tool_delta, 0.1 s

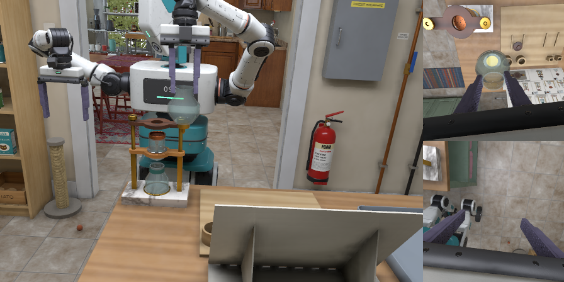R -485 376 1171, 0 100 0, -100 0 6, 128. L -62 212 939, 4 97 -25, 99 0 12, 49. Base. Camera 608, 2 36 93, 100 -5 0

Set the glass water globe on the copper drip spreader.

R500500500 L532468471502500508492 B500500500
